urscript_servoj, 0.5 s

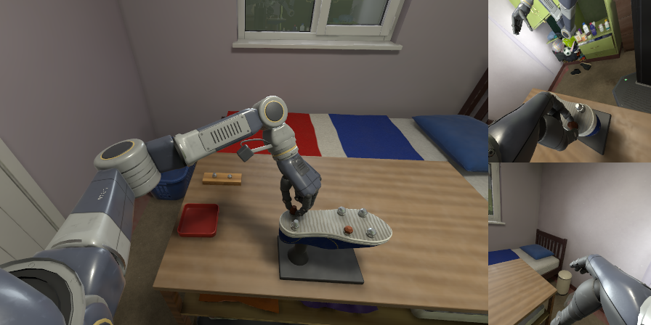R joints 96 53 -10 121 66 -103 29, 302 -502 373, 61 8 -79, 60 -70 39, 96, tips 15 -12 123, 21 106 124, 4 106 125, -13 107 122, -28 104 102. L joints 26 84 -77 68 115 -87 -70, 495 52 195, -1 0 -100, 38 92 0, 4, tips 15 -33 124, 16 -59 125, 6 -44 69, -10 -40 61, -20 -39 55. Torso joints 543. Base. Head 22 39. Camera 113 30 636, 72 29 -63, 37 -93 0
servoj([1.6681, 0.9293, -0.1801, 2.1142, 1.1550, -1.7988, 0.5006]) # right
rq_move(0) # right
set_thumb([0.015, -0.012, 0.123]) # right
set_index([0.021, 0.106, 0.124]) # right
set_middle([0.004, 0.106, 0.125]) # right
set_ring([-0.013, 0.107, 0.122]) # right
set_little([-0.028, 0.104, 0.102]) # right
servoj([0.4544, 1.4700, -1.3482, 1.1881, 2.0047, -1.5224, -1.2182]) # left
rq_move(246) # left
set_thumb([0.015, -0.033, 0.124]) # left
set_index([0.016, -0.059, 0.125]) # left
set_middle([0.006, -0.044, 0.069]) # left
set_ring([-0.010, -0.040, 0.061]) # left
set_little([-0.020, -0.039, 0.055]) # left
set_torso([0.543])
set_base([0.000, 0.000, 0.0000])
set_head([0.3783, 0.6826])

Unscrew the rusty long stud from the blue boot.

servoj([1.6678, 0.9330, -0.1794, 2.1135, 1.1562, -1.8001, 0.5032]) # right
servoj([0.5909, 1.4819, -1.3931, 1.4125, 1.9017, -1.2666, -0.7980]) # left
rq_move(255) # left
set_thumb([0.016, -0.044, 0.121]) # left
set_index([0.018, -0.048, 0.121]) # left
set_middle([0.006, -0.044, 0.064]) # left
set_ring([-0.010, -0.041, 0.058]) # left
set_little([-0.021, -0.040, 0.052]) # left
